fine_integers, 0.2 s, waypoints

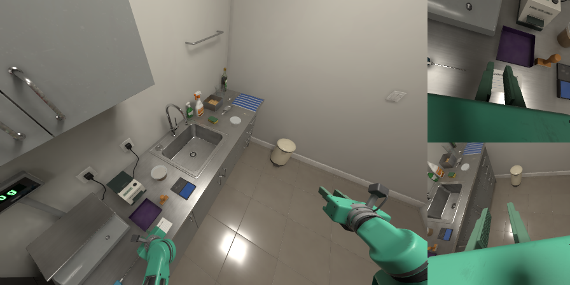R 377 -438 673, 70 -38 -60, -47 -88 0, 34. L 495 274 306, 51 50 -69, 70 -71 0, 20. Base. Camera 277 -20 1133, 65 -17 -74, -25 -97 0
37657,-43784,67315,25537,-6397,12717,3365,49510,27360,30594,-24492,-10066,-10405,2000,0,0,0

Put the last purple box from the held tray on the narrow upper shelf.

37671,-43773,67326,25527,-6410,12702,3365,48769,26620,31683,-24451,-10075,-10392,2000,-17,11,0
